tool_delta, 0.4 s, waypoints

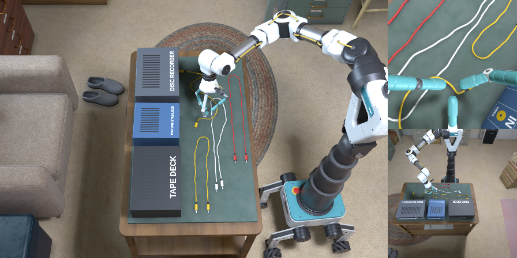R 105 1717 1073, 2 94 -35, -98 -4 -18, 22, tips 0 -17 167, 15 9 167, -15 9 167. Base. Camera 1785, 2 86 50, 100 -2 0

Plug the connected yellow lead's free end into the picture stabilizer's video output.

R476548514486498491499t500500500i500500500m500500500 B500500500
